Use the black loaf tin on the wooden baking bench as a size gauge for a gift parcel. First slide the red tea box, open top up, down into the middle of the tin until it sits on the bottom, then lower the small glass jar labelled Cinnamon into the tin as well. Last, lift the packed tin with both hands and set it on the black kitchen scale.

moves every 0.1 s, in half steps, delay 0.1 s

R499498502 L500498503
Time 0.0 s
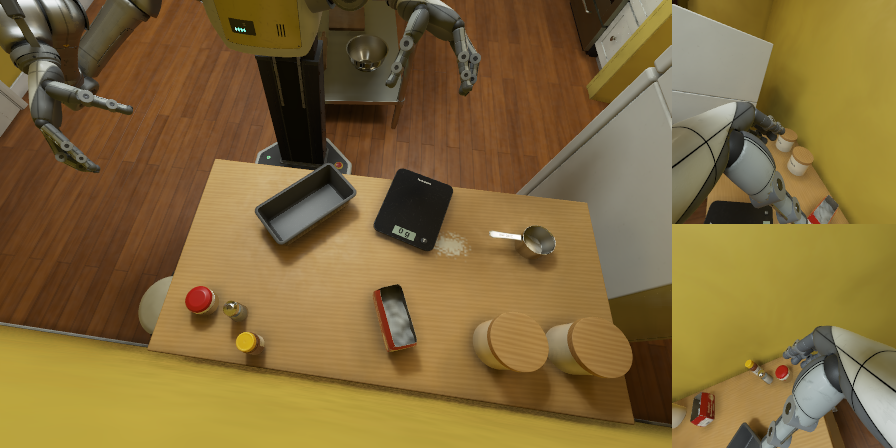C565 R393613346582551474457526414104t509490633i525612635m507613635r489613631e322650421 L535594358487556418402508521104t509510633i525388635m507387635r489387631e589560448

R499496494493498503500t501503501i500497501m500496500r500496500 L510502497500504503500t501496501i500504501m500504500r500504500e526560477
R498494482483496510500t501507501i500493501m500493500r500493500 L515512486503508507500t501493501i500507501m500507500r500507500e559654434
R502494470474494516500t502510500i500490500m500490500r500490500 L523524475505514511500t502490500i500510500m500510500r500510500
R502490450460490525500t502511500i500490500m500489500r500490500 L535534468506514512500t500496500i500503500m500501500r500505500
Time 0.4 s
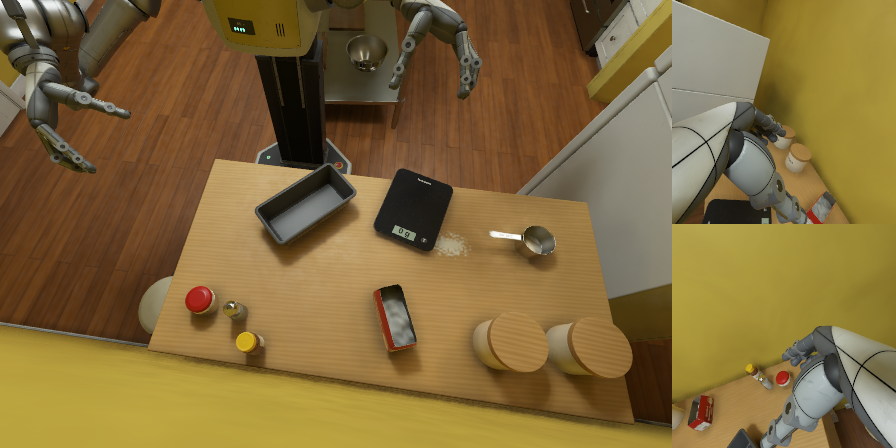C565 R392612343580552472457517411096t509495634i525607636m506608635r489608631e322651421 L536595357482557420403505525095t510504634i525394636m506393635r489392631e595575442

R498486437446486538500t502509500i500491499m500489500r500489500 L539538466508516513500t500492501i500503500m500502500r500505500e520646492
R492480435432486550500t501509500i500491500m500489500r500489500 L534534470508516513500t500499500i500501500m500502500r500501500e513598519
R492478438426486560500t502510500i500490500m500489500r500489500e506510502 L529532469505514513500t500497500i500503500m500505500r500503500e508576520
R499478443425486567500t502510500i500490500m500489500r500489500e507508497 L527534465505512511500t500501499i500501500m500501500r500502500e502562511
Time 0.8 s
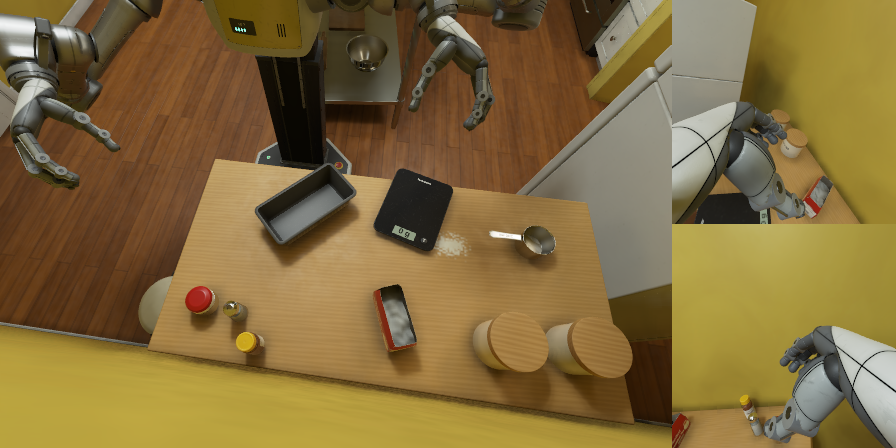C565 R392610329567560457469470410071t511507634i525594636m506594635r489594631e324652420 L544603349467559426407494536084t511498635i525398636m506397635r489398631e601607437

R505480447427488571500t502510500i500489500m500489500r500489500e503504495 L523538460507510510500t500489500i500506500m500504500
R512480455429490572500t502510500i500489500m500489500r500489500 L520536458507506510500t500501500i500500499m500501500
R515480464429490575500t502509500i500489500m500489500r500489500 L515536459507504507500t500498500i500500499
R522480476431490576500t501509500i500489500m500493500r500495500 L507534459507502505500t499505500i500498500m500501500
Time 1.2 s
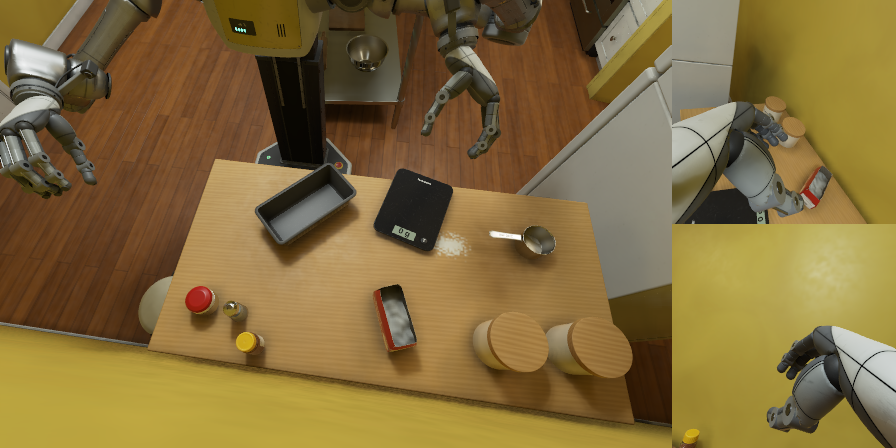C565 R393606318540559430505423437045t513519634i525581636m506580635r489580631e324652420 L548611341458560432410485542078t511494634i525401635m506400635r489399631e601618438

R529482484431492576500t501509500i500494500m500495500r500495500 L502534460508500503500m500501500
R535486488434492576500t500501500m500499500r500496500 L500536456508496503500
R543490491436490577500t500510498i499493498m500494499 L498538452509494501500
R550492496434488579500t500501500i500499500m500498500 L493540448508492499500e482500446
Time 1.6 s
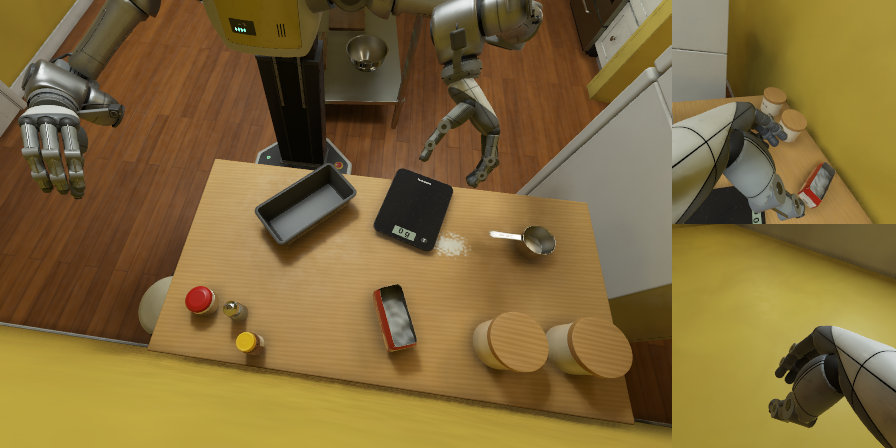C565 R398602313518536408554418478030t515527634i525573636m506574635r489573631e324650418 L549619331457563436411480540081t511498634i525400636m506400635r489399631e600618434

R553498501434488579500t500503500i500498500 L485540448510488497500e478506435
R557504509436486577500t500510498i500495499m500497499 L481540447511486495500e470516425
R560512513436486577500t500499500i500501500m500501500 L478538448509484494500e460522418
R564520516436484577500m500501500 L473538449509482491500
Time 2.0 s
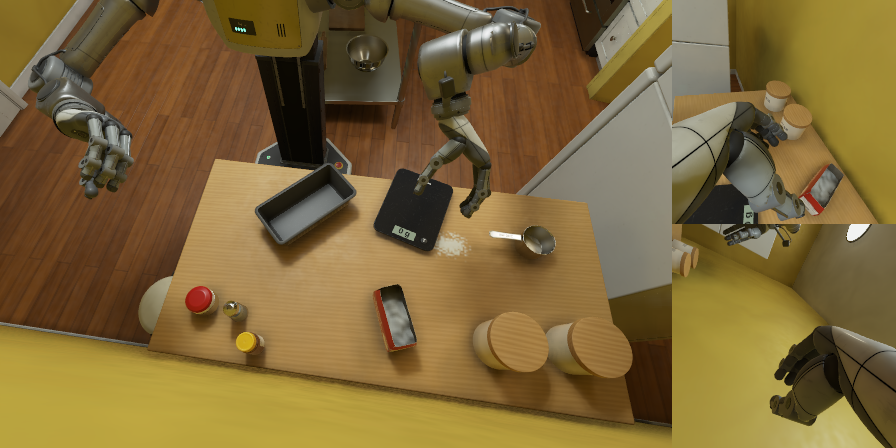C565 R410600313516499401590459515018t516535633i524567635m506570635r489572631e323645415 L547628320463569437407479531081t511498634i525400636m506400635r489399631e595619422

R566526518436480577500 L470536449509480491500
R564536521437478575500 L467536450510478490500e447506416
R560544523437476575500 L467536450510478490500e444484416
R557554526437472575500 L465534448508478489500e444476421
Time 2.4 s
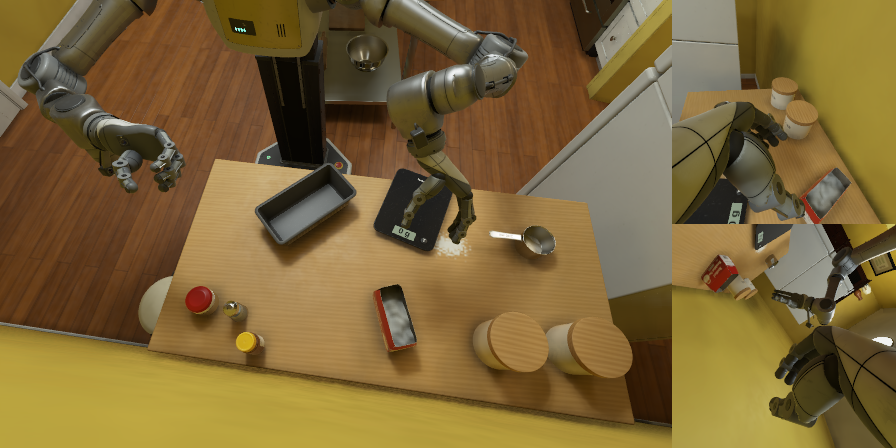C565 R425606316537468413593521532026t515530634i525571635m506572635r489572631e324639412 L542637308477575438403483516081t511498634i525400636m506400635r489399631e586623405

R553562525438470576500 L467534450508478489500e438480424
R544570524439466575500 L467536450508478489500e433476425
R535578523442464574500 L467538450508478489500e427476426
R524586522445460574500 L467538450510478490500e422480430
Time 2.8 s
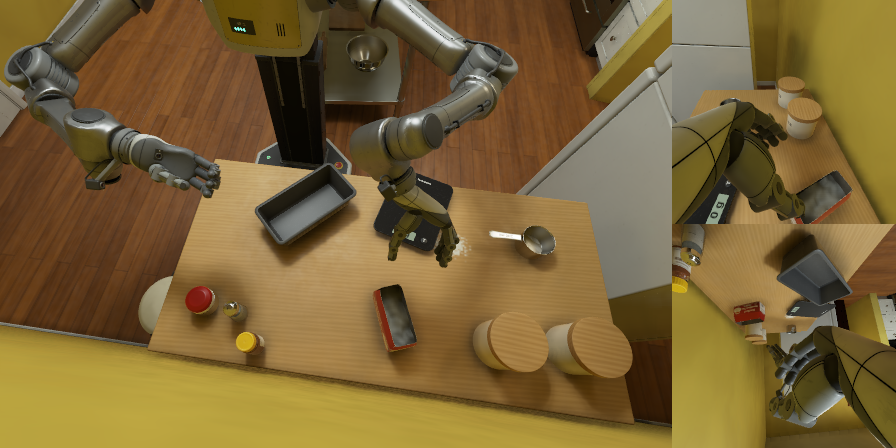C565 R437620322573464442559577525026t515529634i525571635m506572635r489572631e326632407 L536645297493580441400491499081t511498634i525400636m506400635r489399631e574617390

R512588518448458576500 L469538451510480490500e420482436
R497592515451454576500 L474544454509482491500e421478442
R482592512454452578500 L479548458506484492500e423486450
R465586504460450577500 L486550465505488496500e435490461
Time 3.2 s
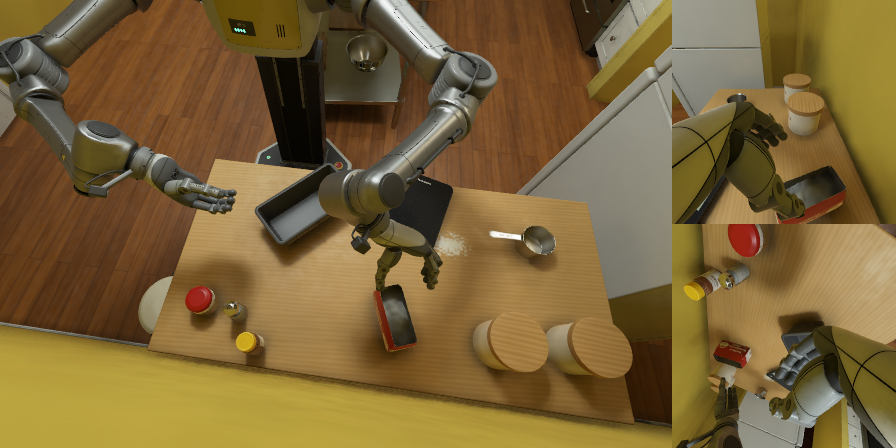C565 R439641327597494478506600500026t515529634i525571635m506572635r489572631e328623402 L531655286507584446401498485081t511498634i525400636m506400635r489399631e559613377

R453576501467452574500 L494554474504492498500e448494473
R446568501475458566500 L503554482503496500500e461502479
R446542496479464557500 L502542487502498501500e470500486
R452532495488472545500 L501526496e481506492
